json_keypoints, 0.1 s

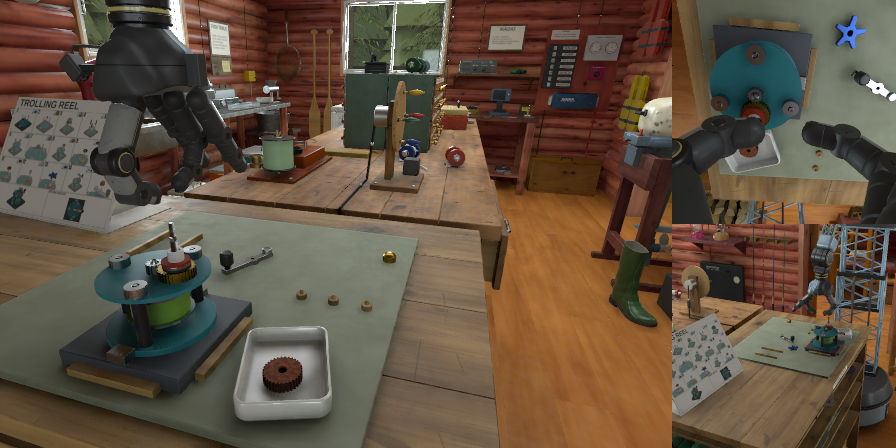R 847 -19 1087, 0 -1 -100, -3 -100 1, 32, tips 0 -29 158, 30 125 157, 0 26 160, -30 123 159. Camera 551 377 1223, 21 -91 -35, -97 -23 1
{"arm": {"points": [847.1, -17.7, 1206.7, 847.8, 7.0, 1086.5, 846.5, -44.5, 1086.9], "thumb": [0.0, -28.8, 158.1], "index": [30.3, 124.7, 156.8], "middle": [0.0, 26.0, 160.3], "ring": [-30.3, 122.7, 158.8]}}

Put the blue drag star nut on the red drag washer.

{"arm": {"points": [857.9, -32.2, 1205.4, 851.3, -8.0, 1085.3, 864.6, -57.6, 1085.6], "thumb": [0.0, -28.2, 158.2], "index": [30.3, 124.2, 157.0], "middle": [0.0, 25.3, 160.2], "ring": [-30.3, 125.2, 156.4]}}
